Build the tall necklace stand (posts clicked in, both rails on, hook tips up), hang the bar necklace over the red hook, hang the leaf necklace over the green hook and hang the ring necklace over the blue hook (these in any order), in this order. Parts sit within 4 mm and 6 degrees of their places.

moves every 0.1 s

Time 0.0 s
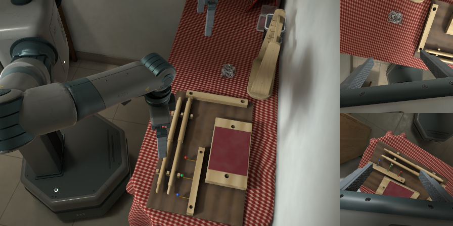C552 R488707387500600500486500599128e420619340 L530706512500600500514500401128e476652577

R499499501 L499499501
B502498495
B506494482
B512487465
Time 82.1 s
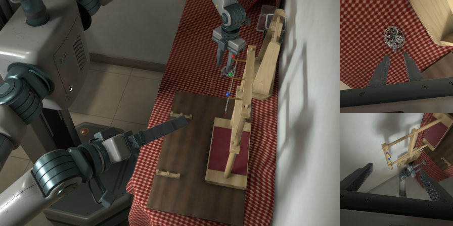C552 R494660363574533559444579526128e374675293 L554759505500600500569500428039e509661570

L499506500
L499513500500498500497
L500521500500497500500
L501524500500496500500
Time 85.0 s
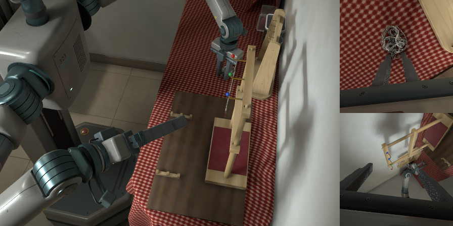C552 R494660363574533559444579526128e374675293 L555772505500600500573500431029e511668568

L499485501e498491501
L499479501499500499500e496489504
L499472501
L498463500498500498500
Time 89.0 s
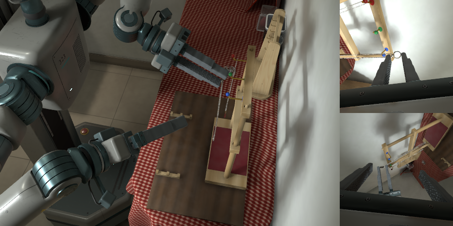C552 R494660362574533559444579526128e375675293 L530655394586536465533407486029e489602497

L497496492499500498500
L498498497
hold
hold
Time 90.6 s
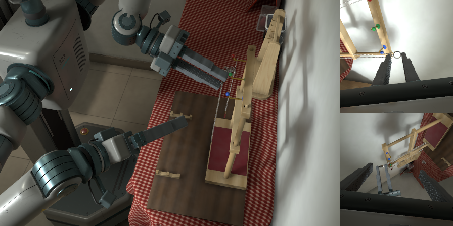C552 R494660363574533559444579526128e375675293 L529654392587534464532406487029e489602494

hold
hold
hold
hold
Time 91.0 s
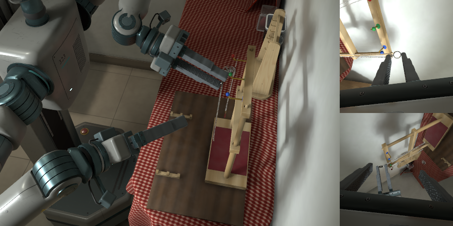C552 R494660363574533559444579526128e375675293 L529654392587534464532406487029e489602494

hold
hold
hold
hold
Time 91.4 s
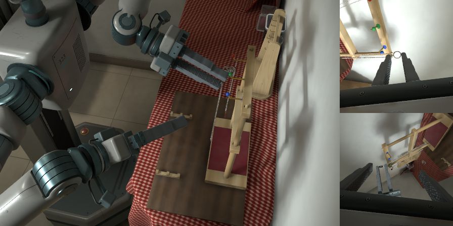C552 R494660363574533559444579526128e375675293 L529654392587534464532406487029e489602494

hold
hold
hold
hold
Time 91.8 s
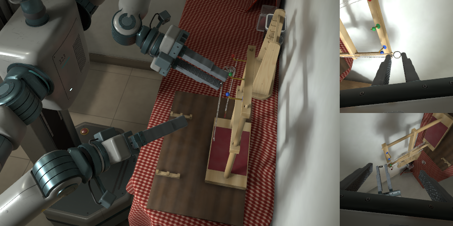C552 R494660363574533559444579526128e375675293 L529654392587534464532406487029e489602494

hold
hold
hold
hold
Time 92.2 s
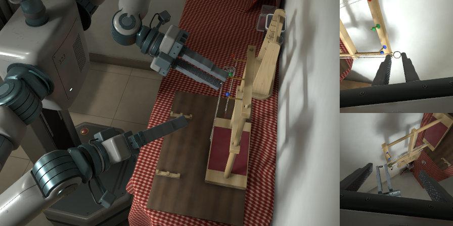C552 R494660363574533559444579526128e375675293 L529654392587534464532406487029e489602494

hold
hold
hold
hold
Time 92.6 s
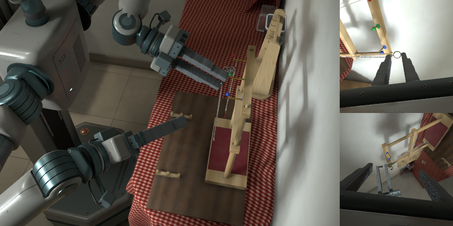C552 R494660363574533559444579526128e375675293 L529654392587534464532406487029e489602494

hold
hold
hold
hold
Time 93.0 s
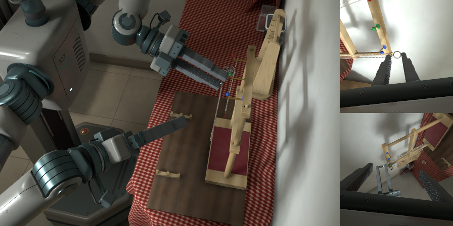C552 R494660363574533559444579526128e375675293 L529654392587534464532406487029e489602494

hold
L503500501
L508501500
L513502499
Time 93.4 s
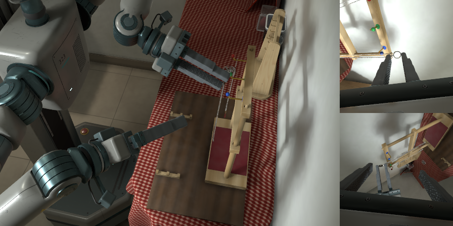C552 R494660363574533559444579526128e375675293 L530654392587534464532406487029e489603494

L515503499
L515503499
L514504498
L511504494
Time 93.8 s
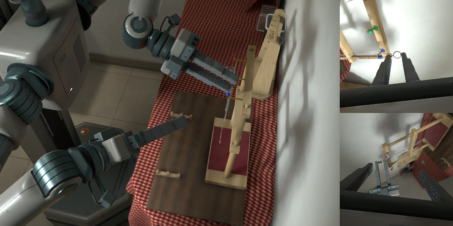C552 R494660363574533559444579526128e375675293 L536656390587534464532406487029e492605494

L508506490
L502508485
L498512482
L496520486e501510477
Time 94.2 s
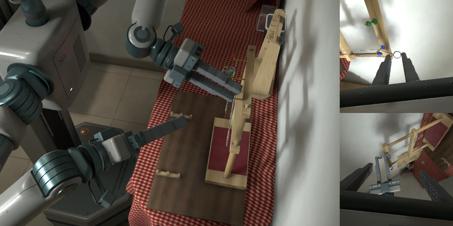C552 R494660362574533559444579526128e375675293 L537659385587534464532406487029e493608489

L496528491
L498534497
L498537500
L499537502
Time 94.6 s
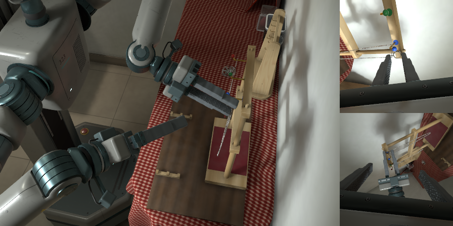C552 R494660363574533559444579526128e375675293 L537671383587534464531406487029e495612484

L499538502
L498540502e510520484
L498542502e510521483
L498544503e510524483
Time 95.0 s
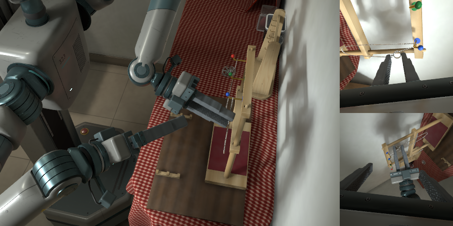C552 R494660362574533559444579526128e375675293 L536685383587534464531406487029e499619479

L498546504e511527483
L497548504
L497548505
L497548504
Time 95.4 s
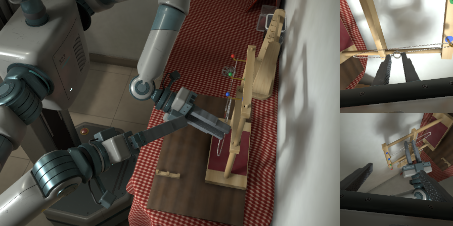C552 R494660362574533559444579526128e375675293 L536702384587534464531406487029e503629473

L497548504
L498548504e508534482
L497548504e507533483
L497543503500500501500
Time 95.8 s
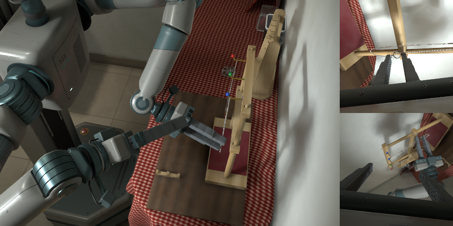C552 R494660362574533559444579526128e375675293 L535719385587534464531406487029e506640468

L498538503501500503500
L499529503502500506500
L500522502504500510500
L500518502505500514500
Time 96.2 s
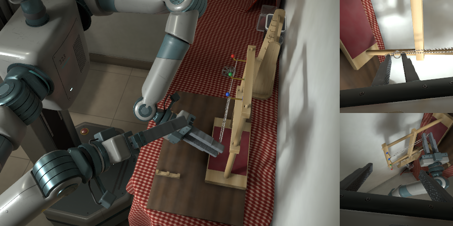C552 R494660362574533559444579526128e375675293 L535730386584542466539409484029e508647467

L500516501506500515500
L500514501505500514500
L500510500504500510500
L499505500502500506500
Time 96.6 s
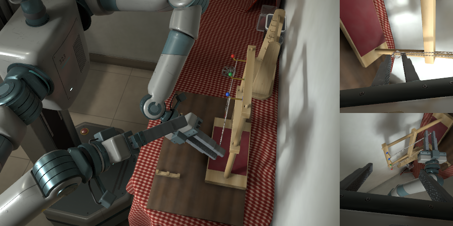C552 R494660363574533559444579526128e375675293 L536735385577556469552417479029e510647470

hold
hold
hold
hold
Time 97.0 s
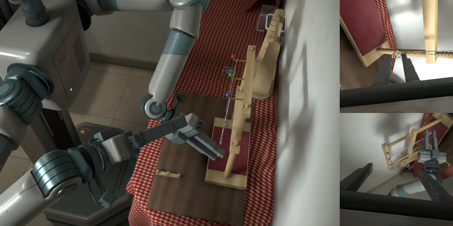C552 R494660362574533559444579526128e375675293 L535735385576557469553418479029e510647471

hold
hold
hold
hold
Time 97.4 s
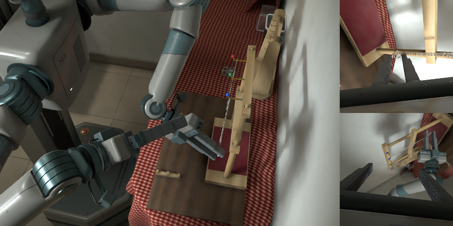C552 R494660362574533559444579526128e375675293 L535735385576557469553418479029e510647471

hold
hold
hold
hold
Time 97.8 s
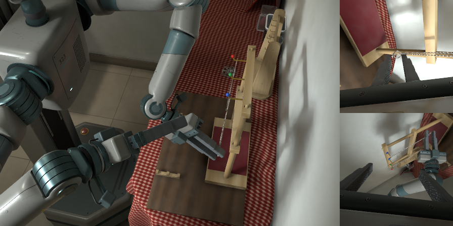C552 R494660363574533559444579526128e375675293 L535735385576557469553418479029e510647471

hold
hold
hold
hold
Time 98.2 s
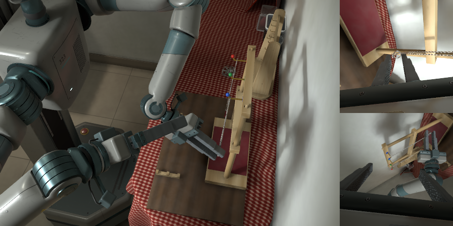C552 R494660363574533559444579526128e375675293 L535735385576557469553418479029e510647471

hold
hold
hold
hold
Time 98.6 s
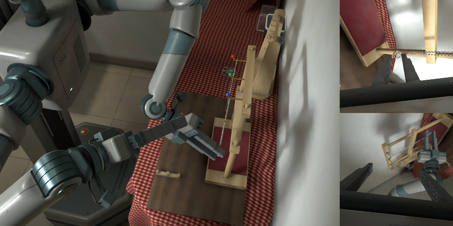C552 R494660363574533559444579526128e375675293 L535735385576557469553418479029e510647471

L499499501500500500516
hold
hold
hold
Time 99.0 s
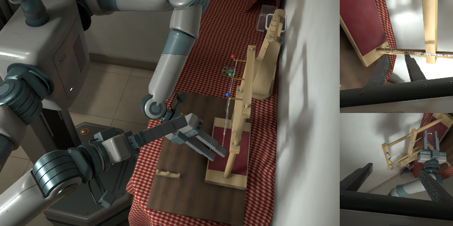C552 R494660363574533559444579526128e375675293 L535735385576557469553418478045e510647471

hold
hold
hold
hold
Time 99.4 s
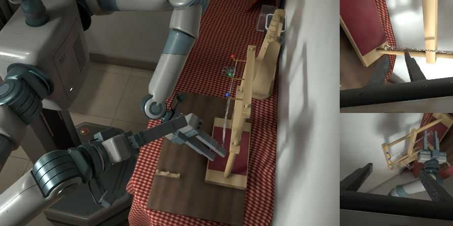C552 R494660363574533559444579526128e375675293 L535735385576557469553418478045e510647471

hold
L495498502e498497498
L488496504e496495496
L476493507e494492494
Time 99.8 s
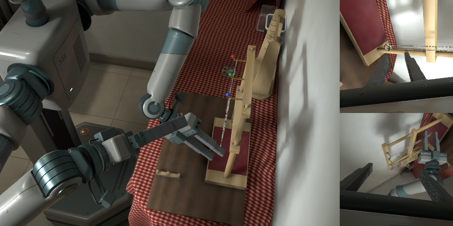C552 R494660363574533559444579526128e375675293 L533735386576557469553418478045e510646470

L466491509e493490493
L465491518500500502500
L470492530501499504500
L484495546502498507500
